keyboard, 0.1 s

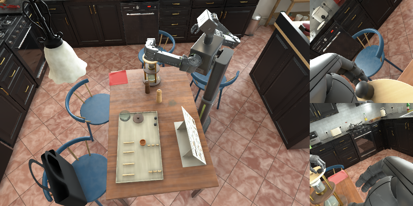R 378 1068 1619, -53 50 -68, -79 0 62, 27, tips 13 20 105, 18 59 106, 3 59 106, -11 60 102, -23 61 92. L -11 1171 1450, -1 100 -1, -14 -1 -99, 28, tips 11 -19 104, 20 -61 106, 5 -59 105, -8 -36 48, -18 -35 43. Base. Camera 1516, 0 81 58, 100 0 0

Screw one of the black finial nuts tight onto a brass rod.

L> d1 f1 q8 ring 0 1 1 little 0 0 1
